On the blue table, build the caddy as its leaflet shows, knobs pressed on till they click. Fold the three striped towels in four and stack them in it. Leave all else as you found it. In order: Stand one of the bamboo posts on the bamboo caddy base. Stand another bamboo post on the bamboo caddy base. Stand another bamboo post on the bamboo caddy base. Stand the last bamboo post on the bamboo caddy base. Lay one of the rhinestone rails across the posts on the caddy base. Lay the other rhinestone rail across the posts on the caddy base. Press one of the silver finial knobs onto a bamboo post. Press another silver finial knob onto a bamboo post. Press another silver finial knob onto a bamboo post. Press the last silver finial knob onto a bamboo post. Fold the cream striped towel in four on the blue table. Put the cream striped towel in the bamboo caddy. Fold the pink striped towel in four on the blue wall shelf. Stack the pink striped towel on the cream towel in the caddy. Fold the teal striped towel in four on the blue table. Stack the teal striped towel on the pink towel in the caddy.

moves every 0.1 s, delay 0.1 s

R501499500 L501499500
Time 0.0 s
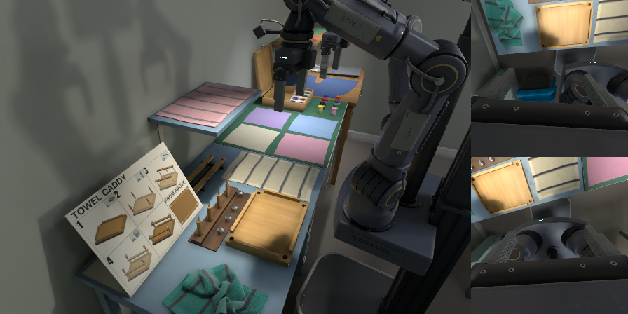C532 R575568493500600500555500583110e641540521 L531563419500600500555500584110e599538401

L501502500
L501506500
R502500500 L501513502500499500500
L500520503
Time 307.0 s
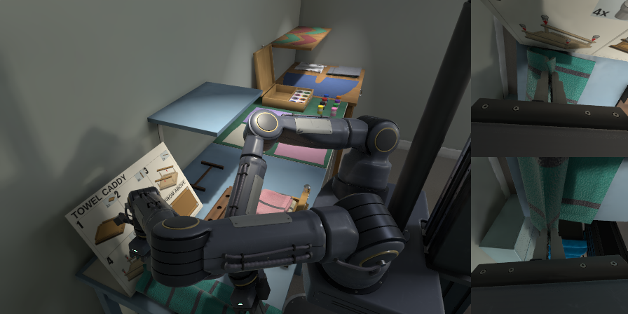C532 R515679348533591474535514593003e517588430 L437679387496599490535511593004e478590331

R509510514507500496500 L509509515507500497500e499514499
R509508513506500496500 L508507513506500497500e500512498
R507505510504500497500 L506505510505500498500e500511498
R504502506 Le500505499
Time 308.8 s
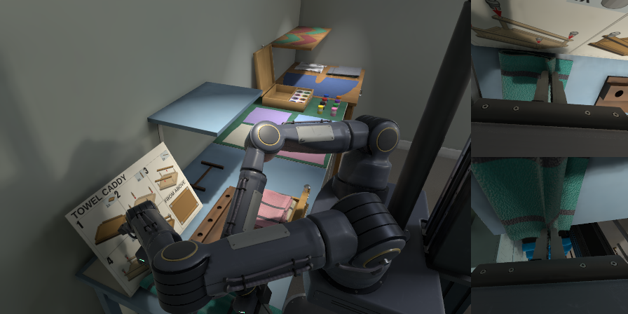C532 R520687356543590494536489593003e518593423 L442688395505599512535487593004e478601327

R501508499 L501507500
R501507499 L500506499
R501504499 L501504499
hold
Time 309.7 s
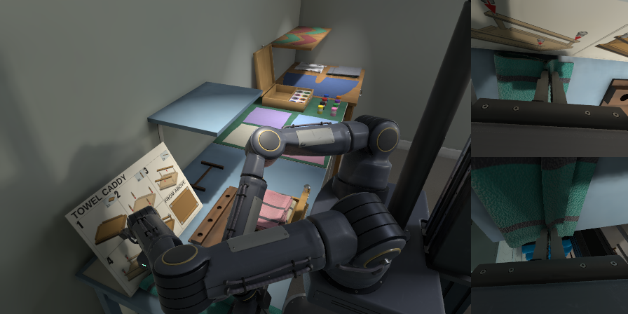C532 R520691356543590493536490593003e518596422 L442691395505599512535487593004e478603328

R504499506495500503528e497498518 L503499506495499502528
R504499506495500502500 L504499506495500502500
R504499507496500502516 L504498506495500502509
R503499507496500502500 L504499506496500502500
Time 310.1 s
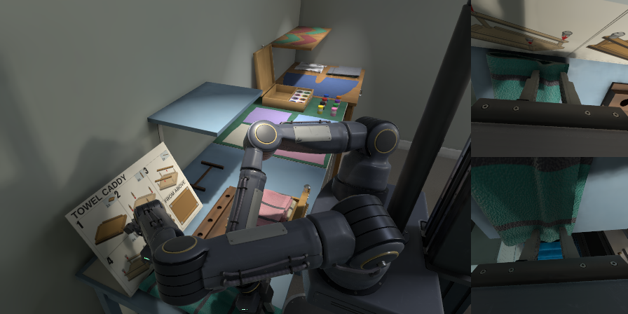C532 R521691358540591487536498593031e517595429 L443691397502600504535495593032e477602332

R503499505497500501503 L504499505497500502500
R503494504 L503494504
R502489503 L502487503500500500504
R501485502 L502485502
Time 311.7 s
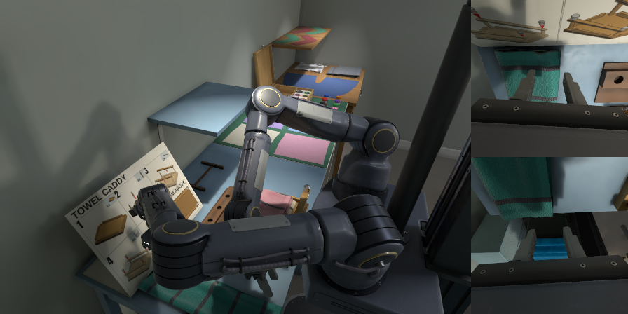C532 R522670369533593482538504593043e519576442 L445679398500600500552500586047e477594333

R504468527500501503500 L504488495500514501500
R504474527499501503500 L505491494500513500500
R504479528499502504500 L506493494500513500500
R505483530500502504500 L507495494500513500500e502500492
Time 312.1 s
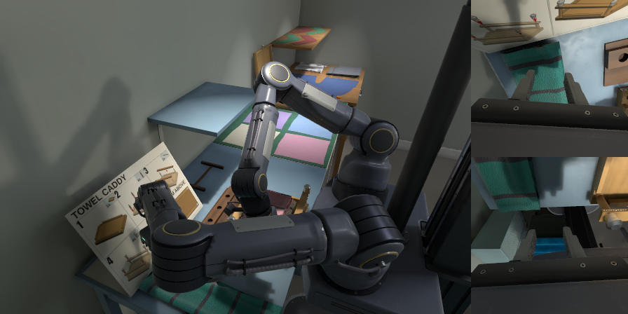C532 R523657381528594480539507592043e525563455 L447675395500600500568500573047e478590329

R506483533500501504500 L507495493500514500503e502500492
R507484535499501504500 L508495493500514500500e502499493
R507485537499502504500 L509495493500514500504
R507486540499502505500 L510496493500514501500
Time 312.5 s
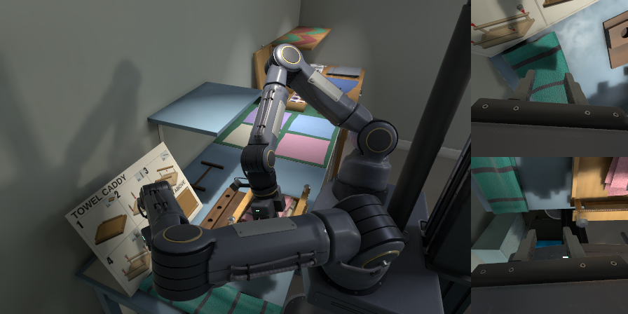C532 R525650395522595479541511591043e534554468 L449673393500600500582500557048e479589325

R508487540499501505500e533486536 L510496492500514501500
R509488542499501505500 L511496492500514500500
R509489542499502504500 L510497491500514500500
R510491541499502504500 L511498492500513500500
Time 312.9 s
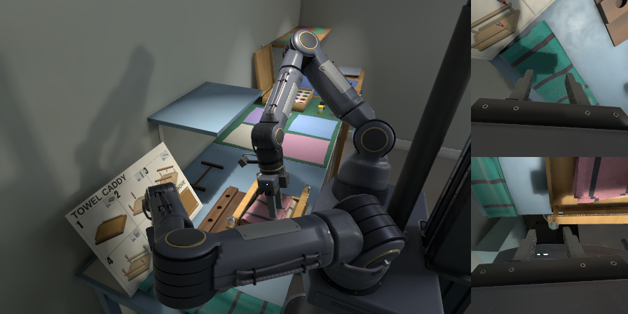C532 R528644413514596476542516589043e548547483 L453672389500600500592500539051e481587321

R510493540499501504500 L511498492499513500503
R511495540499500504500e541494524 L510498492499512500500e503500491
R511497539499500504500 L510499492500511500500
R511498539498501504500 L512500492500511500500
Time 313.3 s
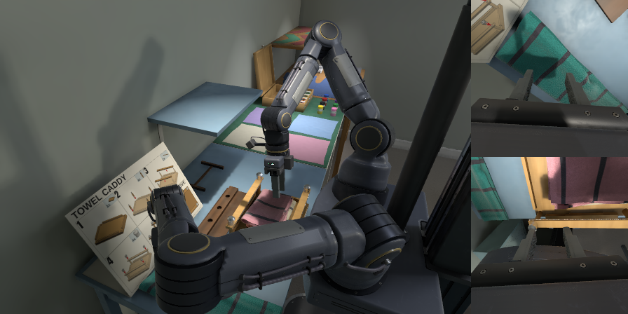C532 R532642430508596474542520588043e566542494 L458672386500600500598500521055e483586317

R512498537498501504500 L512499492500511500500
R512498538499500503500 L513500491500511500500
R512498538499500503500e539497507 L513501491500511500500
R513499539499500503500e539498504 L514501491500511500500
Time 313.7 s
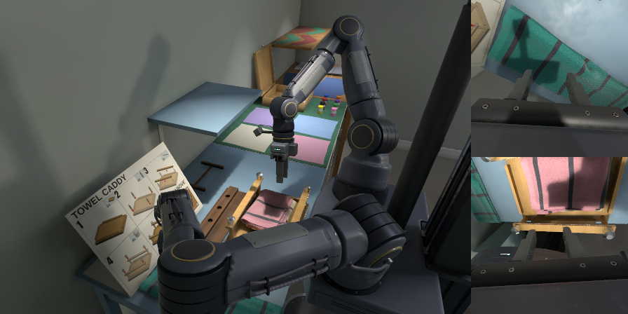C532 R537641446502596472542525587043e585539500 L463672382500600500600500504054e485585313

R513499539499501504500e538497501 L514501490500510500500
R513499539499501504500e535497498 L514501490500510500500
R513499539499500504500e532498496 L514502491500510500503
R513499539498500503500 L514503491500510500500
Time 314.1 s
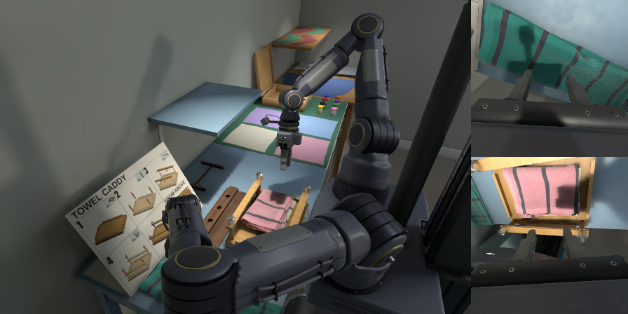C532 R542641463497595470541529586043e602538500 L468673378500600500599500489054e487584309

R513499538498500503500 L513502491500509500500
R514499538499500503500 L512502492500508500500e505501491
R515499538499500503500 L511503493500508500500
R515499537499500503500 L510504494500507500500
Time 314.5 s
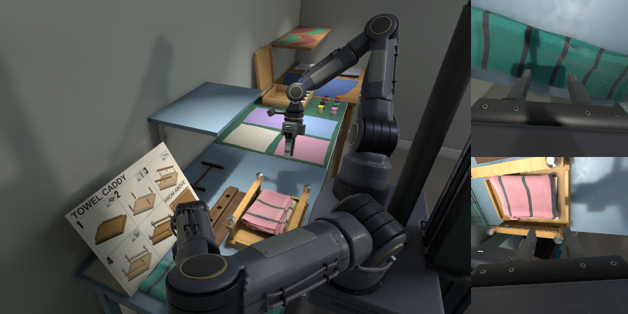C532 R547641480492594467539533586043e613538498 L474674375500600500597500476057e490583306

R514499536498500503500e517508503 L509504495500506500500
R514499535498500502500e517510505 L507504496500505500500
R515500534498500502503e515510506 L505504496500505500500
R516500537498500502500e514511506 L504507497500505500500
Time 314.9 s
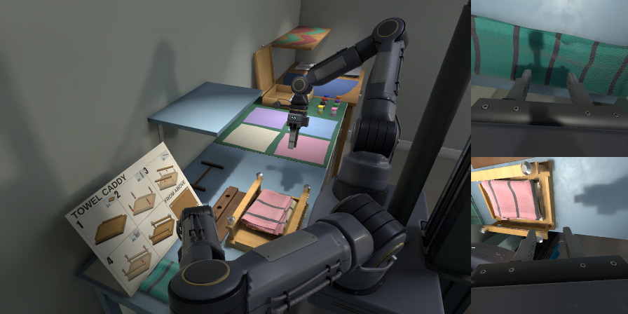C532 R553640495488593464538538584043e621541499 L477676373500600500594500467057e491584304

R517501540498501503504e514514507 L504510498500504500500
R518501540498500503500e513516509 L503512498500503500500
R518501539498500502506e511517510 L503513498500503500500
R517501537498500502500e509517510 L503513498500503500500
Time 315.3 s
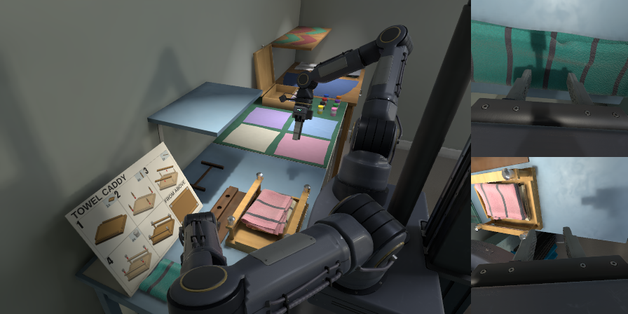C532 R560640513484591461537542583043e627547502 L478681372500600500592500462057e490586303

R515502532498500502507e507516510 L503512499500503500500
R511501523e504512507 L502509499
R507501515500500501500 L501507499
R504500507
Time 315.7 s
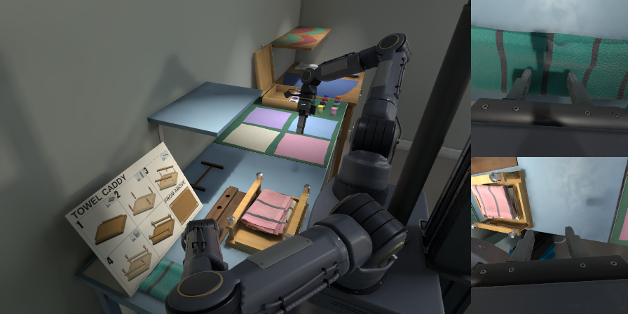C532 R565641525482589458536545582050e630553506 L479685372500600500591500459057e490590304

R502499502
hold
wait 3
R500499498 L500500499
hold
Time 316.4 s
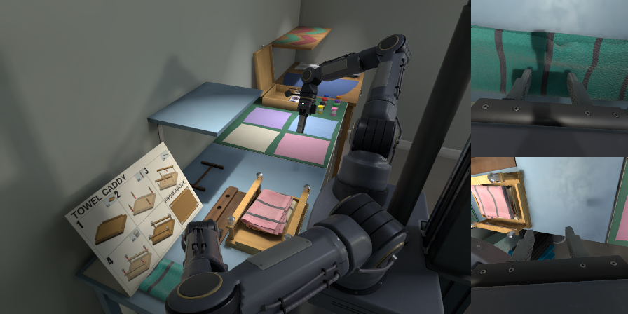C532 R566641526482589459535545582050e631554506 L479686372500600500591500459057e490590304

hold
R500500499
hold
L501500499
L501502499
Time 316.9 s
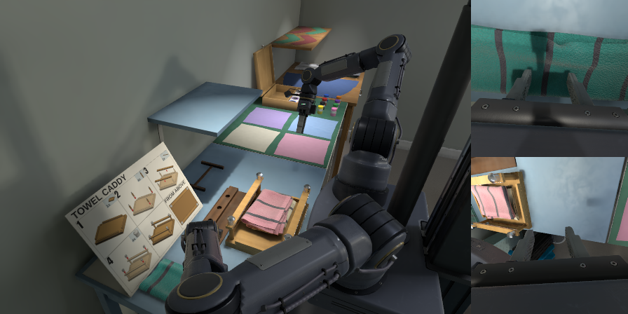C532 R565641526482589459535545582050e631554506 L479686371500600500591500459057e490591304

L501505499
L500508499
L501510499
L501509499
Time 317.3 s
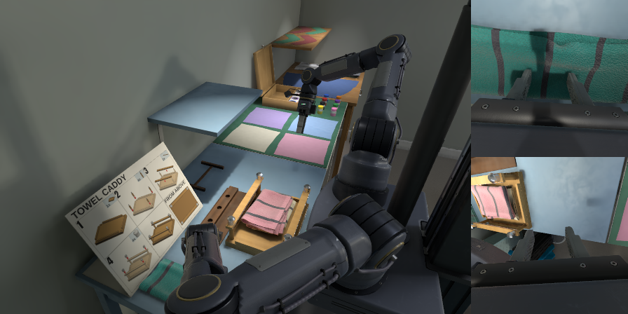C532 R565641526482589459535545582050e631554506 L479689371500600500591500459057e489592304

L501507499
L501506500
L501505500e500508499
L500504500500501500497
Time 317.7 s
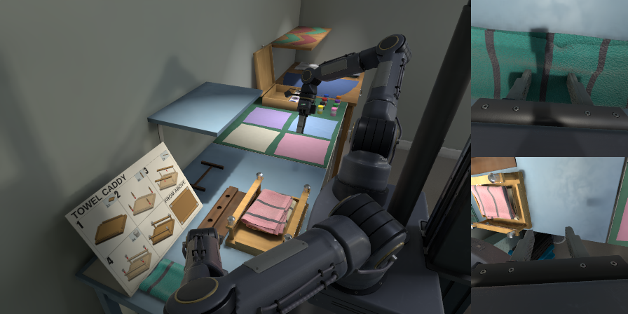C532 R565641526482589459535545582050e631554506 L479692371500600500591500459057e489594304

L500503499
hold
L500502499500500500496
hold
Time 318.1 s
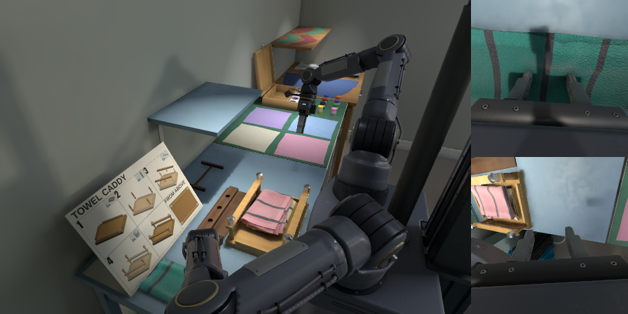C532 R565642526482589459535545582050e631554507 L479693371500600500591500458054e489596304

L501502499500500500503
hold
hold
L501502499500500500497
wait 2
